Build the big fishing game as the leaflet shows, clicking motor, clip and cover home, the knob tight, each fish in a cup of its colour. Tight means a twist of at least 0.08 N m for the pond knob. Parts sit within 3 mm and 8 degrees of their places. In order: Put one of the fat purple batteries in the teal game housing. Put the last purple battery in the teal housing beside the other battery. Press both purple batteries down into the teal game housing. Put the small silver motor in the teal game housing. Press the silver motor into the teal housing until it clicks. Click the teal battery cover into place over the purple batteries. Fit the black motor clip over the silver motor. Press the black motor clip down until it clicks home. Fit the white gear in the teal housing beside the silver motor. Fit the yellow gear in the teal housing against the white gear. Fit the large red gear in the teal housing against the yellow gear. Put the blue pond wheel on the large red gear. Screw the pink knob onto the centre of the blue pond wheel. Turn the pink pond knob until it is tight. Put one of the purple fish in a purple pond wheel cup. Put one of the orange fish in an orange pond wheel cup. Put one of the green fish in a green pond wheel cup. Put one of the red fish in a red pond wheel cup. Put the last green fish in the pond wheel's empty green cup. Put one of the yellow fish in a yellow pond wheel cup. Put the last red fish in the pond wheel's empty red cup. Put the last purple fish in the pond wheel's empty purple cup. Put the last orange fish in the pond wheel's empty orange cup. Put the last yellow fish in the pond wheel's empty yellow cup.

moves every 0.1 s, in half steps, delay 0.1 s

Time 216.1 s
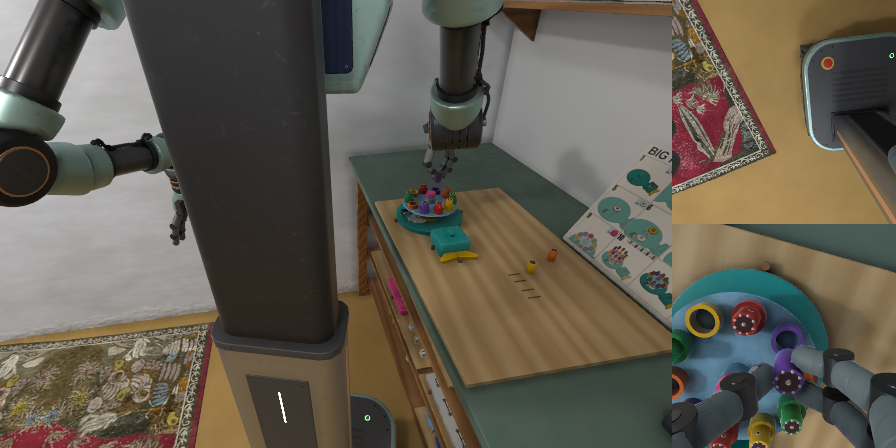C533 R571620498501600500590499544009t500487645i512513646m488513646e554559421 L414627427500600501595500468126t500575645i512426647m488426647e391544356

hold
hold
hold
hold
hold
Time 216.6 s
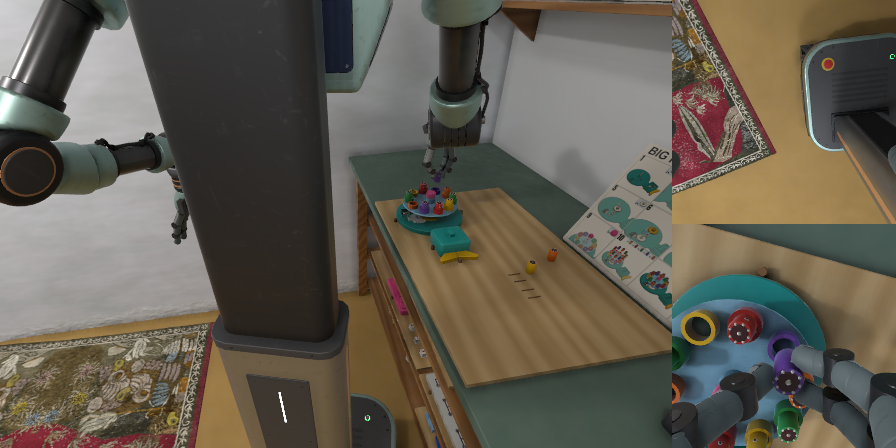C533 R571621500501600500590500544009t500487645i512513646m488513646e554559422 L414628429500600500595500468126t500575645i512426647m488426647e391545357

R499512498
R498526504
R497520502
hold
hold
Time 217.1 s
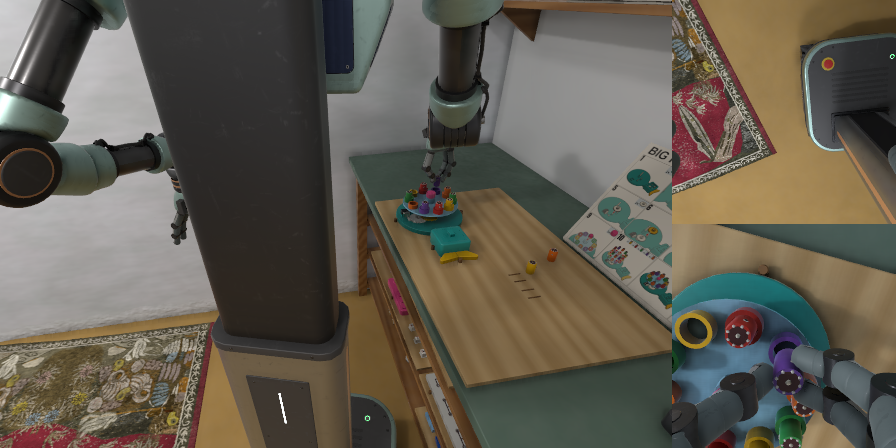C533 R571625500500600499590500544009t500487645i512513646m488513646e554559423 L414628429500600500595500468126t500575645i512426647m488426647e391545357

hold
R501498497
R502500499
R501508497
R500516496
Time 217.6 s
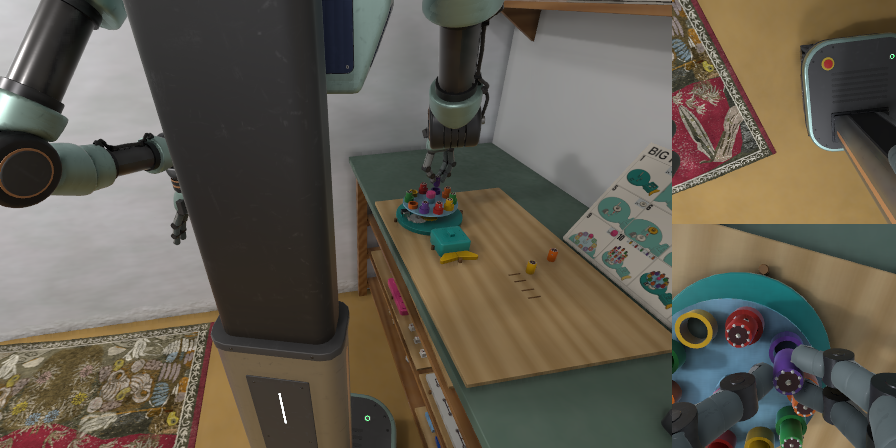C533 R571625500501600500590500544009t500487645i512513646m488513646e554559423 L414628429500600500595500468126t500575645i512426647m488426647e391545357

R500518496
R498516497
R499514498
R499514498
hold
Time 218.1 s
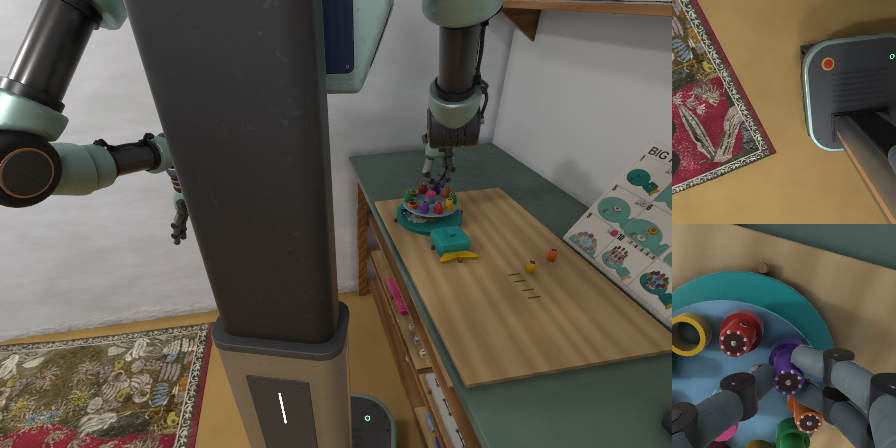C533 R571629500500600500590500544009t500487645i512513646m488513646e554559423 L414628429500600500595500468126t500575645i512426647m488426647e391545357

hold
R501498497
hold
hold
hold
R501500497t500503499i500498500m500499500
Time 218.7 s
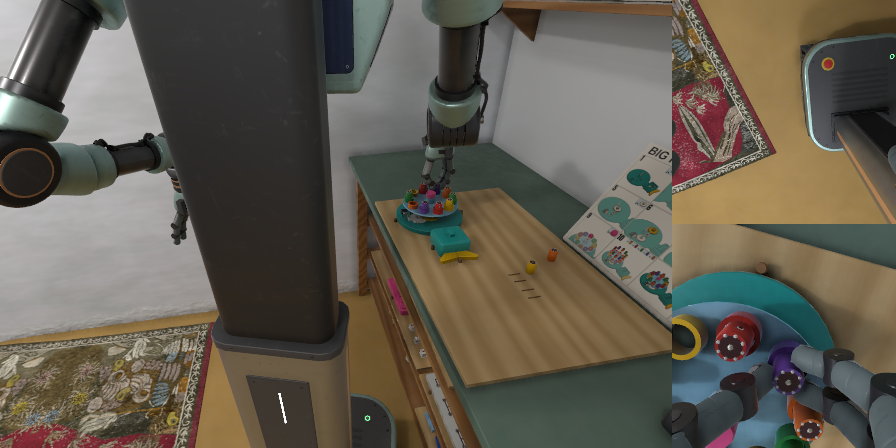C533 R571631500501600500590500544009t500487645i512513646m488513646e554558423 L414628429500600500595500468126t500575645i512426647m488426647e391545357

R501502497t500499500i500499500m500499500
Rt500498500i500501500m500502500
R499500498t500497500i500503500m500503500
Rt500496500i500504500m500504500
Ri500504500m500504500
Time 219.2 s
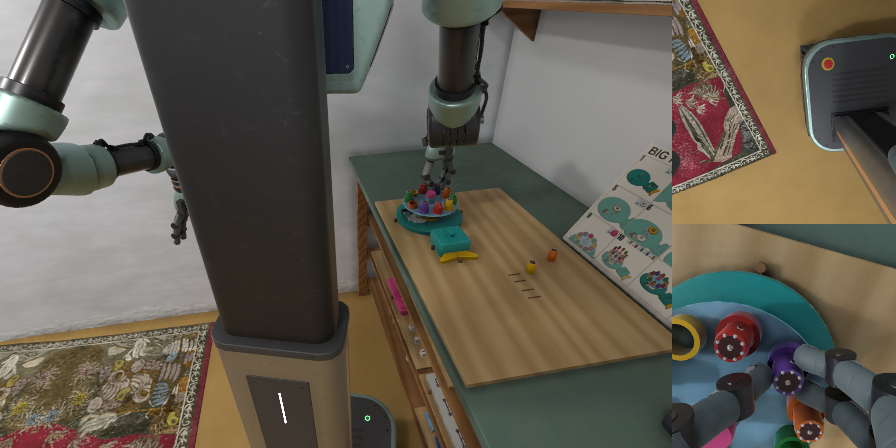C533 R571631500501600500590500544015t500483646i512516647m488515646e554558423 L414628429500600500595500468126t500575645i512426647m488426647e391545357

Rm500502500
hold
Rt500499500
R499496498
Rm500501500
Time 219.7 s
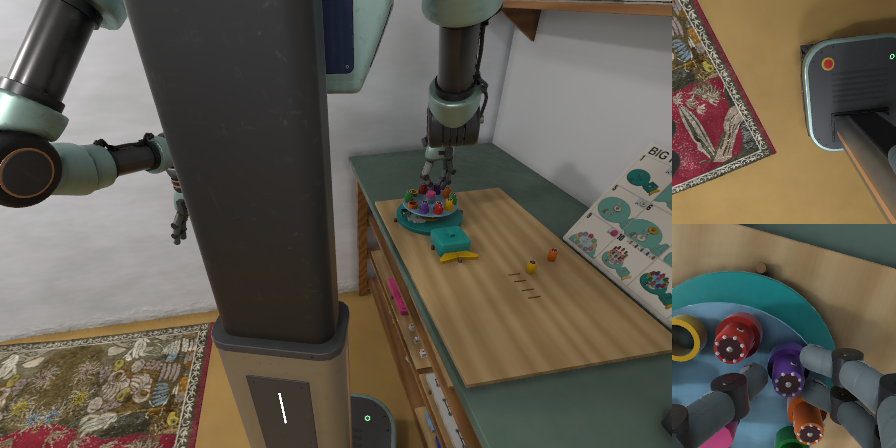C533 R571631500501600500590500544020t500481646i512518647m488517646e554558423 L414628429500600500595500468126t500575645i512426647m488426647e391545357

hold
hold
R499472498
R505450493t500499500i500501500m500501501
R528450468
R548466440m500501500
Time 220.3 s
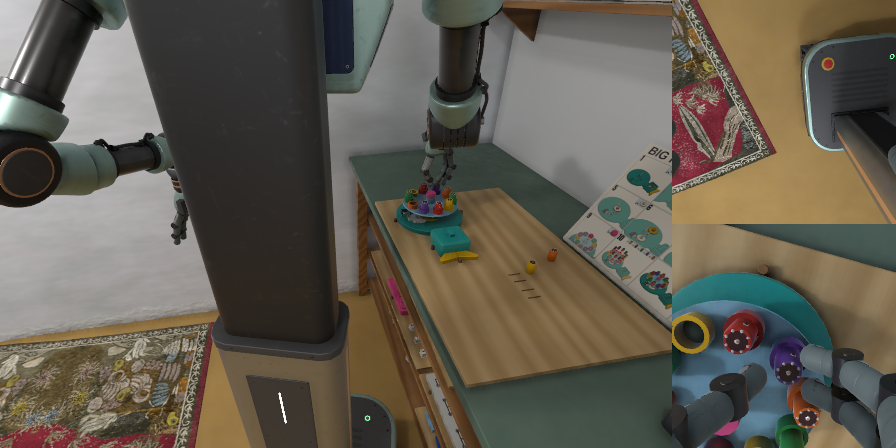C533 R571625499501600500590499544021t500480646i512519647m488519647e556560420 L414628429500600500595500468126t500575645i512426647m488426647e391545357

R554484434
R546498443
R540506454
R539508452
R550510439
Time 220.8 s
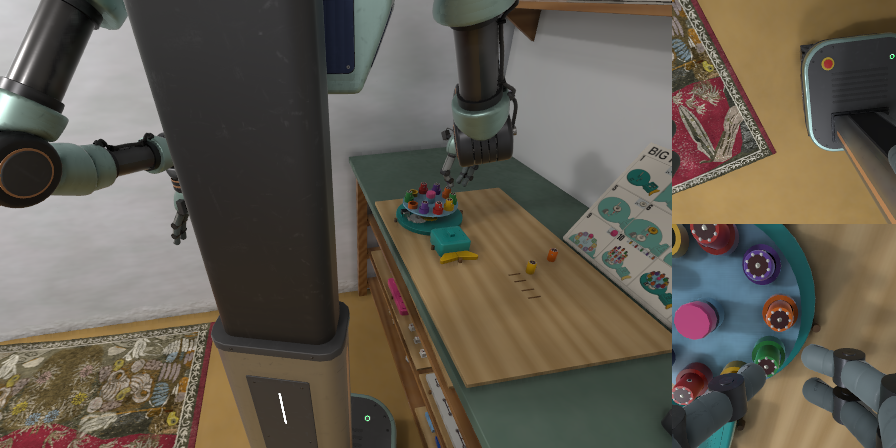C533 R584623484501600500590500544022t500480646i512519647m488519646e566561406 L415628429500600500595500468126t500575645i512426647m488426647e391545357

R563514422
R572516412
R572516412
R573516414
R571516415
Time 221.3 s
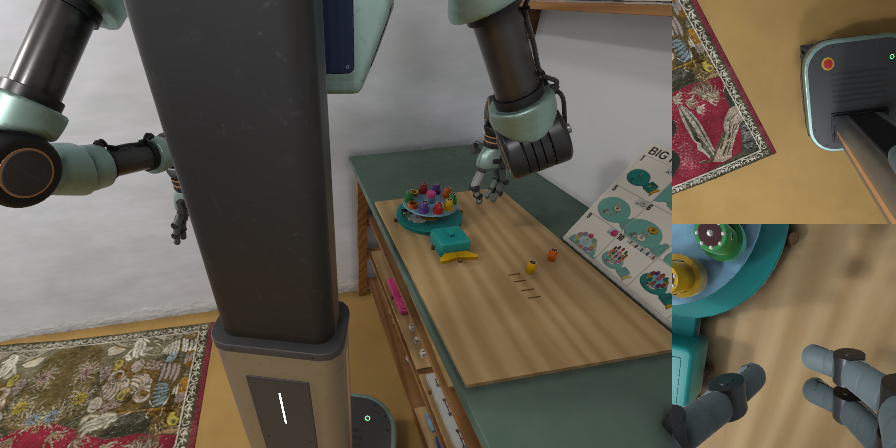C533 R601627464501600500590500544022t500480646i512519647m488519646e583556386 L415628429500600500595500468126t500575645i512426647m488426647e391545357

R569516416
R569516416
R571518415
R569518416
R561518425
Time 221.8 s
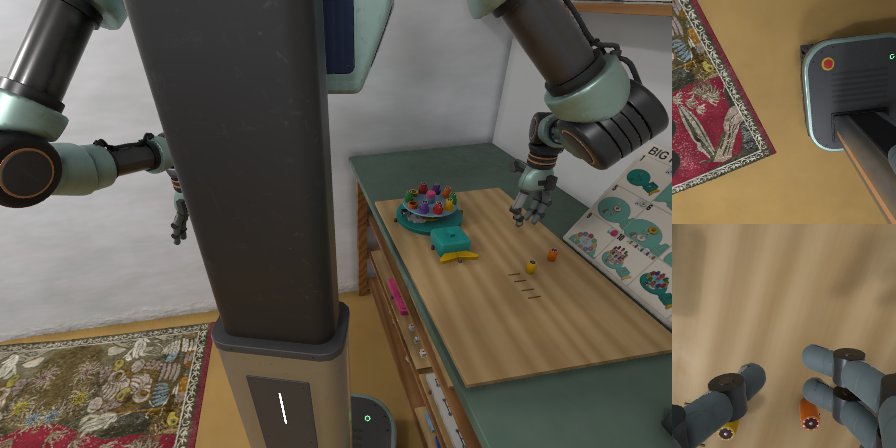C533 R619632442500600500590500544022t500480646i512519647m488519646e597542371 L415628429500600500595500468126t500575645i512426647m488426647e391545357

R547516442
R531512461
R518506476500500500500
R507502489
hold
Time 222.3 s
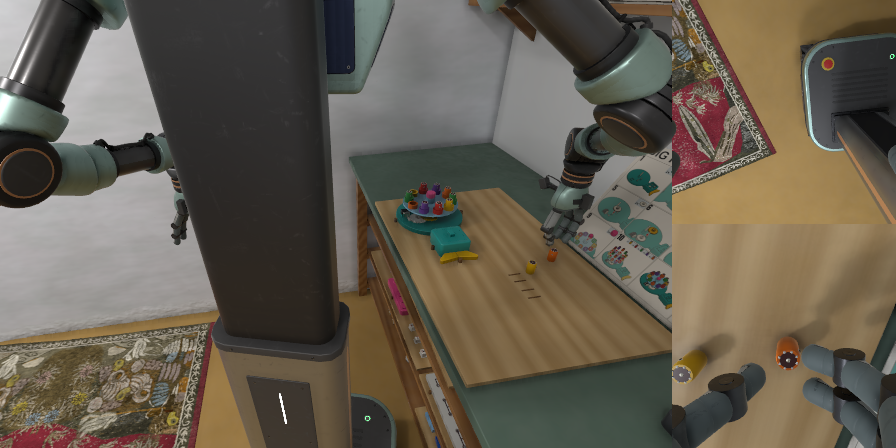C533 R629635431500600500590500544022t500480646i512519647m488519646e600537368 L415627429500600500595500468126t500575645i512426647m488426647e391545357

hold
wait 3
R497498502
hold
hold
hold
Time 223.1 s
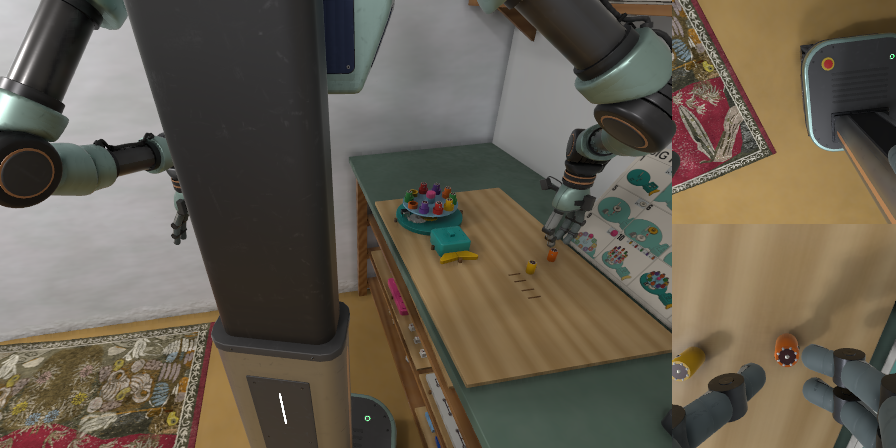C533 R629635431500600500590500544022t500480646i512519647m488519646e600538368 L415628429500600500595500468126t500575645i512426647m488426647e391545357

R500520500
R500542500
R497544499
R497530499t500505500i500495500m500496500
R497516499t500506500i500494500m500495500
